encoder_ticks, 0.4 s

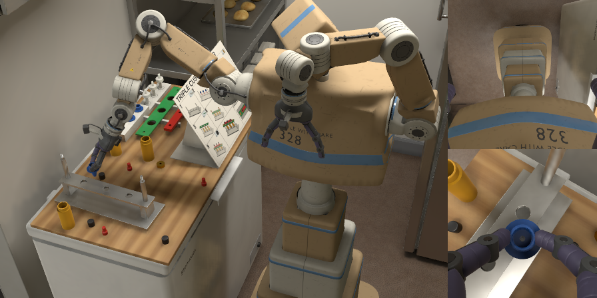R joints 17 126 -54 120 -37 -18 -105, 228 -686 160, 27 -48 -84, -87 -49 0, 20, tips 0 -18 146, 0 18 146. L joints 167 -14 -126 77 -28 83 -63, 284 -10 434, 0 0 -100, 0 -100 0, 126, tips 0 75 146, 0 -74 147. Torso joints 541. Base. Camera 1434 300 1390, -72 -31 -63, -36 93 -5
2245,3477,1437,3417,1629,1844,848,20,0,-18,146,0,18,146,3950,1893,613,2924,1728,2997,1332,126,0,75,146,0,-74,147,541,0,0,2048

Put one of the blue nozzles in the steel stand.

2225,3436,1450,3328,1638,1875,805,5,0,-8,142,0,3,140,3949,1892,612,2922,1729,2998,1332,126,0,75,146,0,-74,147,541,0,0,2048
